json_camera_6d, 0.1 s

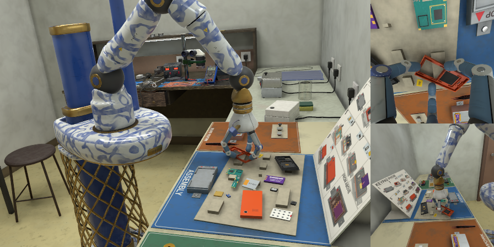R 193 102 1034, 10 94 33, -52 -23 82, 53, tips 0 -34 137, 31 16 137, -30 17 137. Base. Camera 474, -10 -94 -32
{"arm": {"position": [0.193, 0.102, 1.034], "rotation": [-0.848, 0.253, -0.465, -0.520, -0.229, 0.823], "gripper": 0.053, "thumb": [0.000, -0.034, 0.137], "index": [0.031, 0.016, 0.137], "middle": [-0.030, 0.017, 0.137]}, "base": [0.000, 0.000, 0.000]}

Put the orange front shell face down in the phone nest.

{"arm": {"position": [0.192, 0.096, 1.032], "rotation": [-0.848, 0.253, -0.465, -0.520, -0.229, 0.823], "gripper": 0.050, "thumb": [0.000, -0.033, 0.137], "index": [0.028, 0.016, 0.137], "middle": [-0.028, 0.016, 0.137]}, "base": [0.000, 0.000, 0.000]}
